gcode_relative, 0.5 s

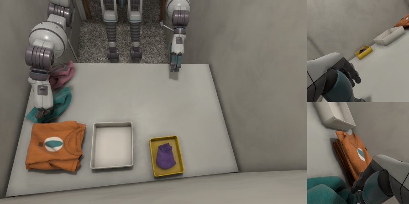R 708 -411 67, 18 -48 -86, 97 23 8, 0, tips 18 50 152, 33 61 155, 7 59 153. L 488 250 74, 37 -4 -93, -92 10 -37, 42, tips 21 -27 153, 30 -89 155, 6 -89 155. Base. Camera 1035 -42 822, -40 18 -90, 14 98 13

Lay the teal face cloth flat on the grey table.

T1 G91 G1 X-3.6 Y13.0 Z30.2
T2 G91 G1 X0.0 Y0.0 Z0.0 A0.0 B0.0 C0.0 S41.6
